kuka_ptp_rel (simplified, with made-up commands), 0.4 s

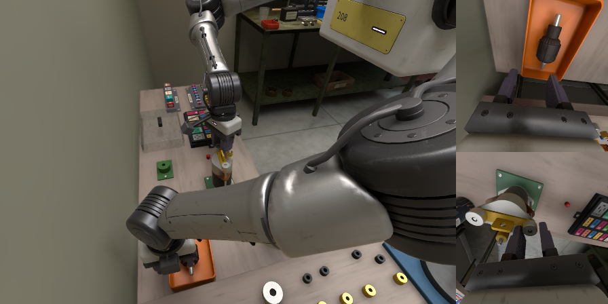R joints 73 16 -106 101 69 -74 65, 417 1 165, 0 0 -100, 44 -90 0, 27. L joints 78 31 -120 68 -86 53 -54, 589 265 102, 0 0 -100, -100 4 0, 50. Torso joints 526. Base. Camera 542 468 591, -21 -69 -69, -96 27 3

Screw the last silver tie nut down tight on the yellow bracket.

R: PTP_REL {A1 1.39, A2 -0.05, A3 -1.58, A4 -0.21, A5 0.96, A6 1.52, A7 -15.85}
R: GRIP(36.2)
